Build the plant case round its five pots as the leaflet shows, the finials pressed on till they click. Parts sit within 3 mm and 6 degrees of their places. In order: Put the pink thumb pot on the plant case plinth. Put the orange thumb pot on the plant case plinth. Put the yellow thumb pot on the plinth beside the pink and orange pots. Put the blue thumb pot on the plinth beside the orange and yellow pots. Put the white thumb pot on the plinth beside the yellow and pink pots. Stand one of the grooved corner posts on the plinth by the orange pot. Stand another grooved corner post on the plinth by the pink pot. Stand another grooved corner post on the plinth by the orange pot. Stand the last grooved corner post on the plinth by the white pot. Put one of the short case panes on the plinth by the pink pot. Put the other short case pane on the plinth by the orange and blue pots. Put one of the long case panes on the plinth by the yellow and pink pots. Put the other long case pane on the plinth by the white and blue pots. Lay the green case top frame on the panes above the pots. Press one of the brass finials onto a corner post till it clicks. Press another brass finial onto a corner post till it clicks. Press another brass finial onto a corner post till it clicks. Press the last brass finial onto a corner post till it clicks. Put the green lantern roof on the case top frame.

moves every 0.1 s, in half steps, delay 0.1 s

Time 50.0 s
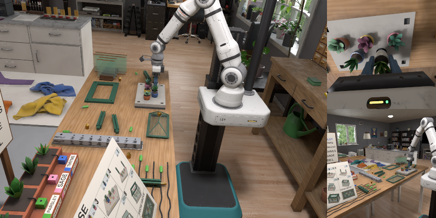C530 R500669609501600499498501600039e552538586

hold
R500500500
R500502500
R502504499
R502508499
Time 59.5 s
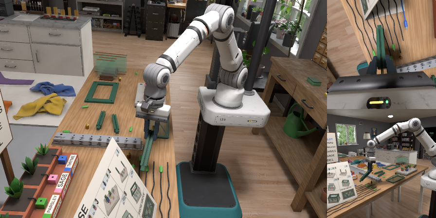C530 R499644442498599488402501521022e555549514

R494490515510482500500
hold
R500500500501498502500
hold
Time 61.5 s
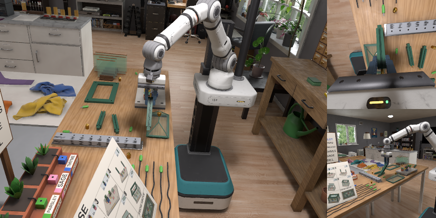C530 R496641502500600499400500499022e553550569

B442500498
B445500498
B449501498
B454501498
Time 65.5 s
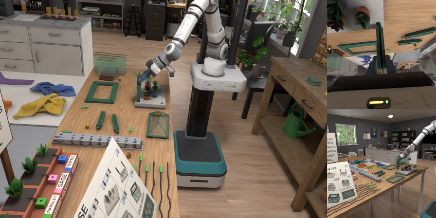C530 R478646571430571499502500400022e562541625

hold
R501500502501500502500
R502502506502500503500
R502506503
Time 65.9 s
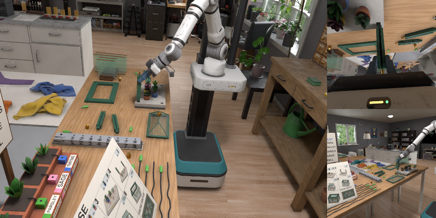C530 R478646571430571499502500400022e562541625

R501510502
R500512500
R500510500
R500510500
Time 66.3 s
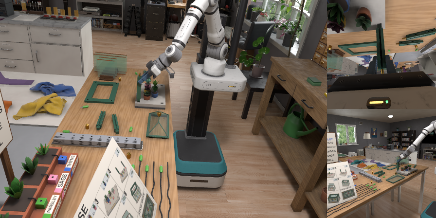C530 R478648572429570499502501400022e561541624

R501510502
R501510502
R500510500
R500512500
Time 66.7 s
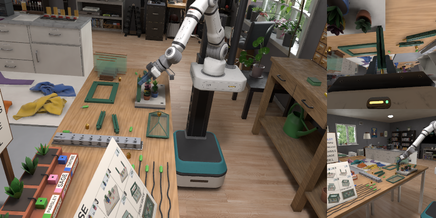C530 R478650572429570499502500400022e560542623

R500512500
R500510500
R500508500
R500506500
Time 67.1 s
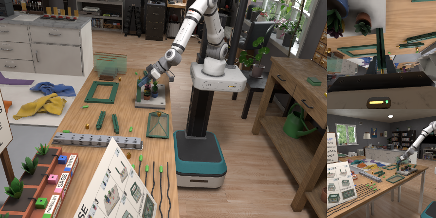C530 R478652572429570499502501400022e559543622

hold
hold
R500500500
hold
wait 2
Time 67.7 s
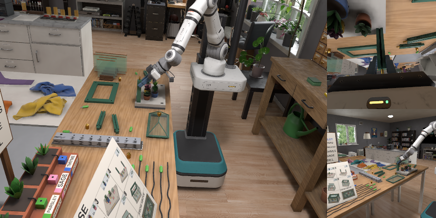C530 R478653572429570499502501400022e559544622

R500500500500500500511
hold
hold
hold
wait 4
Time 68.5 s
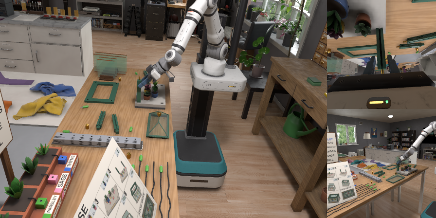C530 R478653572429570499502501400033e559544622

R500490500
R500470500
R501444502499502498500
R500420503499504496500
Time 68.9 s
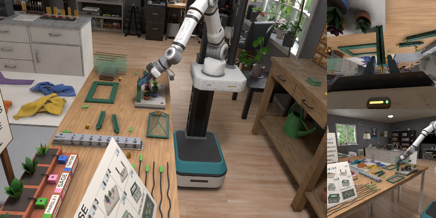C530 R478649572429570499501501400033e560542623

R500412503500508493504
R501430502502512489500
R499452498499516483500
R493466490498522474500
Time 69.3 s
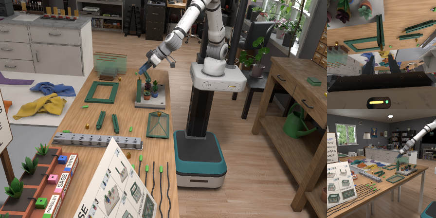C530 R479633572434575504495501400037e565537630

R480474477496530468500
R464490457493538460500
R454504437486542455500
R448512429482544453500
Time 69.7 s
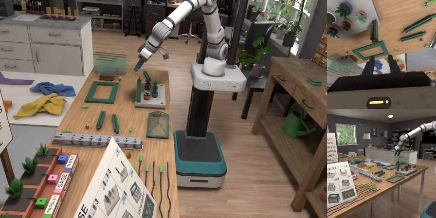C530 R474629565457590513471500404037e558542625

R451514429478544454500
R454520432474544457500
R459532436471546459500
R464546442467546463500
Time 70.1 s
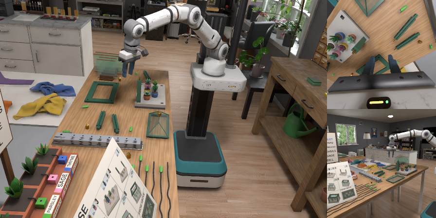C530 R464633550493600506442501418037e538565612

R467558447463546465500
R471568452460546467500
R473578455460546470500
R476582458457546473500
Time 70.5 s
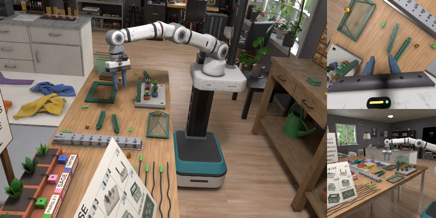C530 R459644541514597482422500438037e523590610

R475584461456544478500
R475582467459540483500
R481576475469532489500
R488566487482520496500
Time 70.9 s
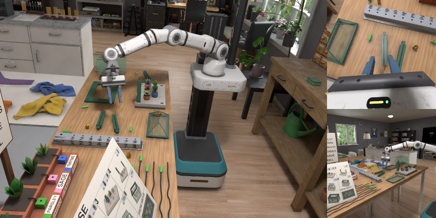C530 R454661532520584449407501464037e517595614

R495550496493510500500
R499526498
R500506500
R500498500500500500500
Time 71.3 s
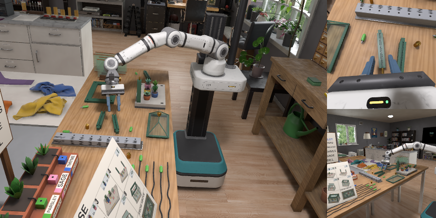C530 R452672530517579441404500473037e516597615

hold
hold
R502518499
R502538499
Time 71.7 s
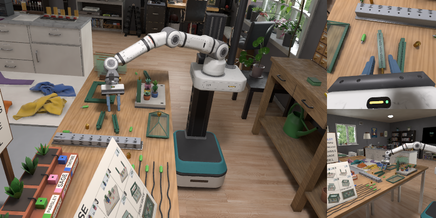C530 R452672530517579441404500473037e516597615

R502552499
R500550500
R500534500
R500518500500500500474
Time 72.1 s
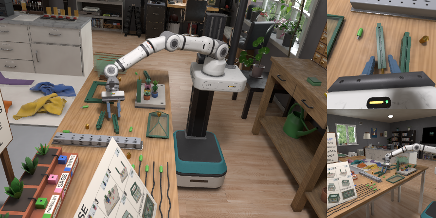C530 R453682530517579441404500473037e515602614

hold
hold
hold
hold
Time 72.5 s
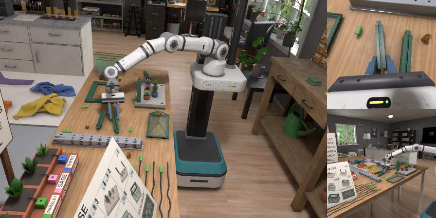C530 R452683530517579441404500473025e514604614

hold
R500496500
R500476500
R500454503
R500432520507500502500
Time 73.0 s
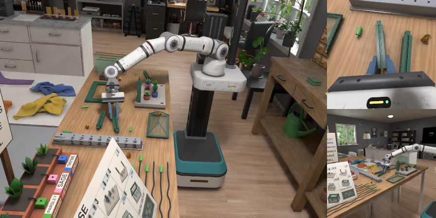C530 R452683530517579441404500473021e515603614

R501426542516502505500
R501432574530506507500
R503448603543508510500
R504456620550508512500
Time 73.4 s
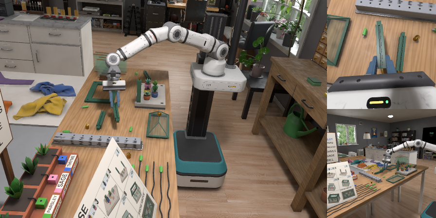C530 R453669536514584447403500474021e518588617

R504454628553508510500
R504452630554508509500
R504454630554508509500
R504452630554508509500
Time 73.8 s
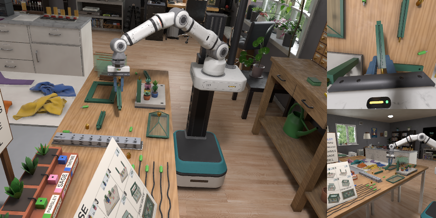C530 R453658564503599483402500481021e525571622

R504450630554510509500
R507450631556510508500
R514452630558510506500
R530456625559510505500
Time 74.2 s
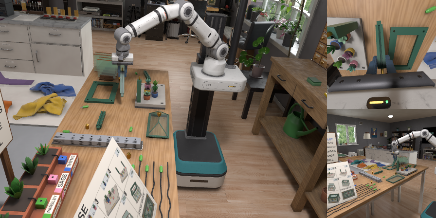C530 R454649588498599517401500486021e530561627

R549462621559510505500
R572474608558510504500
R585484596555510503500
R578498576547508502500
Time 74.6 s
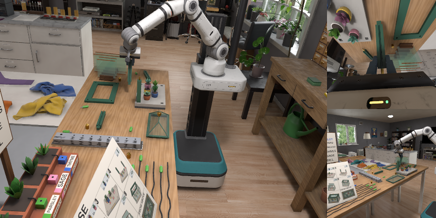C530 R464640617496581559400500494021e537554629

R562512556537506499500
R538530534522504499500
R519540515512502499500
R506528505
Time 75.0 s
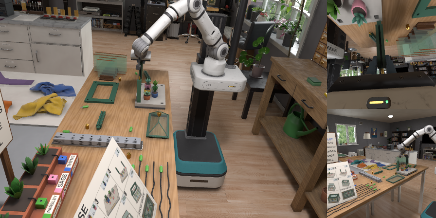C530 R477642629498562578400500498021e540552628

hold
R500500500
hold
hold
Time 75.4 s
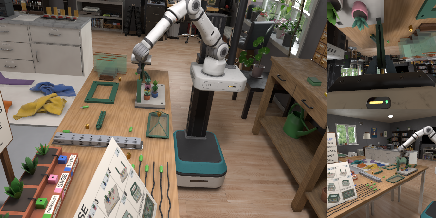C530 R478646630499561579400500499021e538554627

R502502499
R502504496
R502506496
R502508499
R501510502
